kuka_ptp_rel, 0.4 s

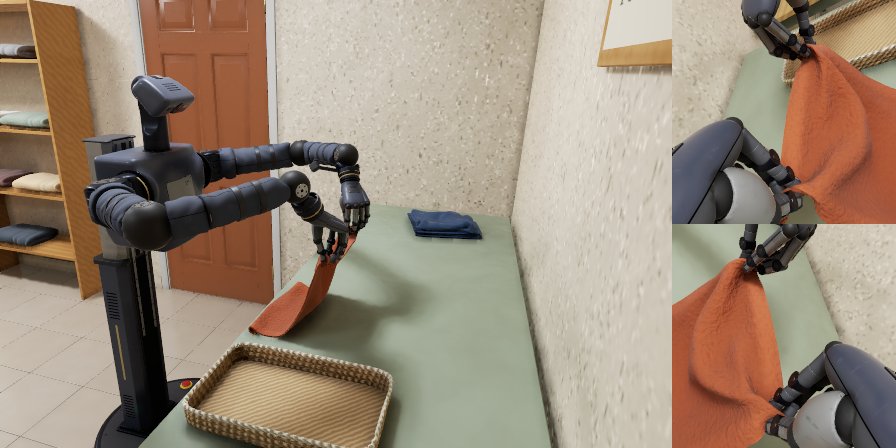R joints 97 41 -87 90 97 -61 -3, 597 -112 243, 0 -1 -100, 61 79 -1, 2, tips 15 37 126, 21 53 127, 4 54 126, -12 46 122, -28 49 109. L joints 96 37 -87 85 103 -62 -14, 601 93 245, 0 0 -100, -48 88 0, 0, tips 16 -38 125, 21 -51 126, 5 -51 125, -12 -47 122, -28 -49 109. Torso joints 665. Base. Camera 893 -1121 691, -25 91 -33, 96 27 2

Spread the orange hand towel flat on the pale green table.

R: PTP_REL {A1 -0.03, A2 -0.11, A3 0.01, A4 -0.16, A5 0.03, A6 -0.01, A7 -0.06}
R: GRIP(0.0)
L: PTP_REL {A1 -0.07, A2 -0.06, A3 -0.01, A4 -0.18, A5 0.03, A6 0.00, A7 -0.14}
